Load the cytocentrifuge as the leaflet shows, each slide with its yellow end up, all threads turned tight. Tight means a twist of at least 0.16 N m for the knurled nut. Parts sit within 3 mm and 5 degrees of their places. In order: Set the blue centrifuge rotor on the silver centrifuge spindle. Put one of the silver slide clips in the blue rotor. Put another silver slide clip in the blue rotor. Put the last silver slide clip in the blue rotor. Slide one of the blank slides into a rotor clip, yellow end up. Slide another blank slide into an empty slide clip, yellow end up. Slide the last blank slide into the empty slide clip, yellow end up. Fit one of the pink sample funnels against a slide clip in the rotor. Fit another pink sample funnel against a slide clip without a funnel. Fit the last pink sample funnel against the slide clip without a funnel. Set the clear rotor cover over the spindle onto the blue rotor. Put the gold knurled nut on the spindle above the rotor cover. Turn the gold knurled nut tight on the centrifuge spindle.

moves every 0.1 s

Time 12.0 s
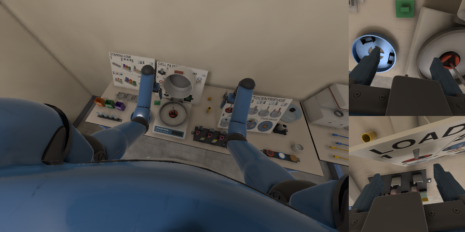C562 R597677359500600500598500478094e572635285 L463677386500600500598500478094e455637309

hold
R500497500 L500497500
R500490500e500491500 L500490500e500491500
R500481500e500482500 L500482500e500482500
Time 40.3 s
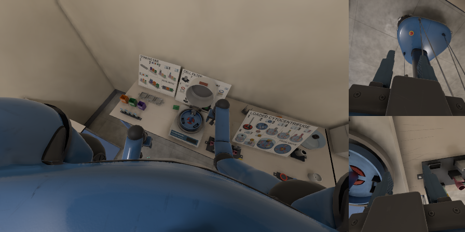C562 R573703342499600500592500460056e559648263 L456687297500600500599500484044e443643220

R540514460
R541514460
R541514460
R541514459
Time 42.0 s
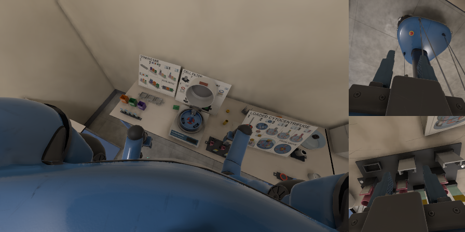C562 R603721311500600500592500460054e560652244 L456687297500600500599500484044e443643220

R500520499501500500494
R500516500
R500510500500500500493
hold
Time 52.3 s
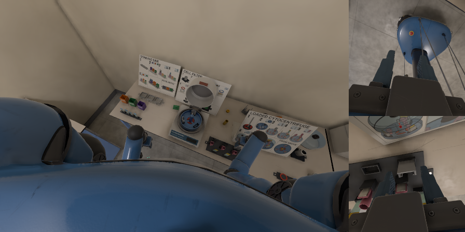C562 R623724302500600500592500460049e567651247 L456687297500600500599500484044e443643220

R500516500
R500509499500500499493
R500504499
R499501500500500500493
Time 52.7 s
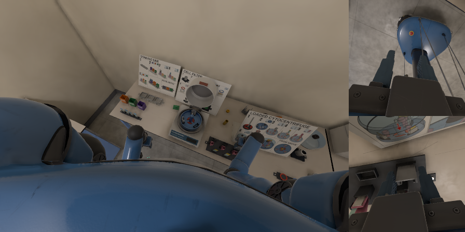C562 R623729302501600500592499460042e567651248 L456687297500600500599500484044e443643220

hold
R500500500500500500493
hold
R500499500500500500493
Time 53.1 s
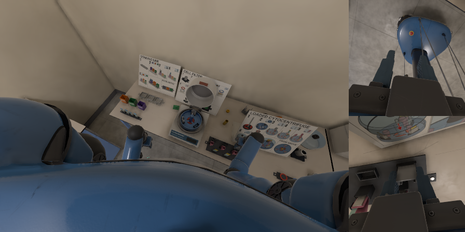C562 R623729302500600500592500460035e567650248 L456687297500600500599500484044e443643220

R500494500500500500504
R500488500
R498480501
R494475502500502500500
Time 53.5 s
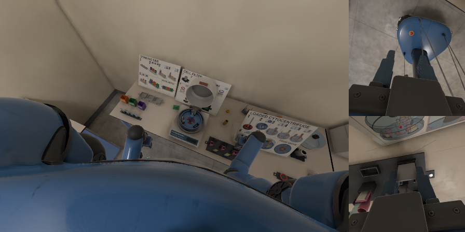C562 R623724302500600500592500460034e566651247 L456687297500600500599500484044e442643220

R484476507500512500500
R473481513500522500500
R466486516500527500500
R463488518500528501500
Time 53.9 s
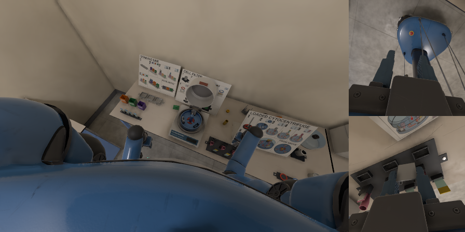C562 R612715307501600500576499435034e562651245 L456687297500600500599500484044e443643220

R462488518500528501500
R463488518500528500500
R463488518501528500500
R463488518501528501500
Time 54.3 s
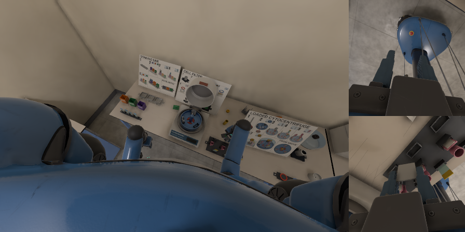C562 R596709315501600500542499409034e559652244 L456687297500600500599500484044e443643220

R463488517500528501500
R462488518500528501500
R462489518501529501500
R463488518500529501500
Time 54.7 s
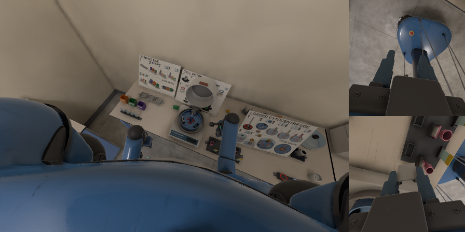C562 R579704323501600500499500400034e558652246 L456687297500600500599500484044e443643220

R463488518500528501500
R463488518500528500500
R462489519500528500500
R463491519500528501500
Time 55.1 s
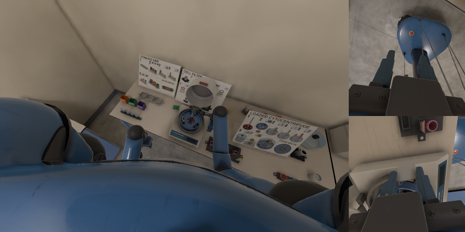C562 R562699332501600499457500410034e556651253 L456687297500600500599500484044e443643220

R463493521501529501500
R465496521501528500500
R470501518500523500500
R477505514500518501500
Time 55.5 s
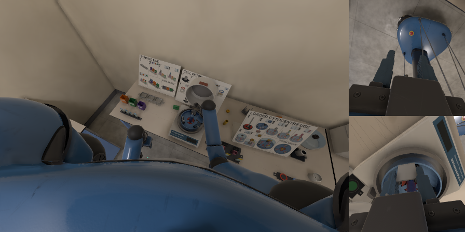C562 R547698340500600499425500434034e553648262 L456687297500600500599500484044e443643220

R488506507501510501500
R497506502
R500504500500500500500
hold
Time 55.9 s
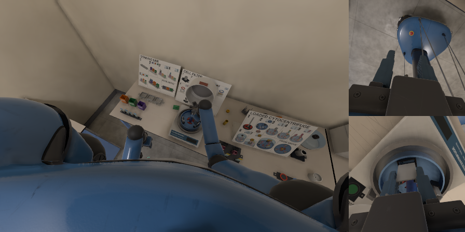C562 R544700343500600500419500441034e552648263 L456687297500600500599500484044e443643220

R500499500
hold
hold
R500502499
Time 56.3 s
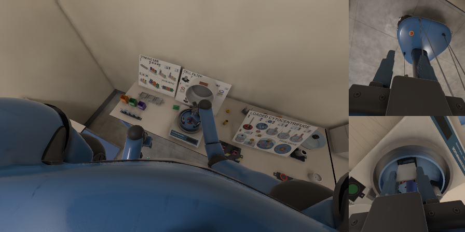C562 R544700342500600500420500441034e552648263 L456687297500600500599500484044e443643220

R500504499
R500505499
R500505500
R500505500
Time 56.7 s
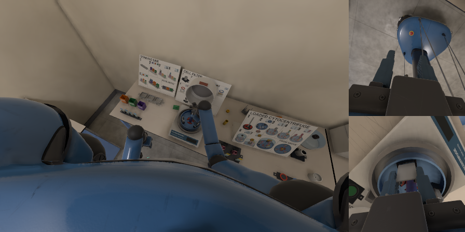C562 R544703342500600500420500441034e552648263 L456687297500600500599500484044e443643220

R500505500
R500505500
R500505500501500500500
R500505499
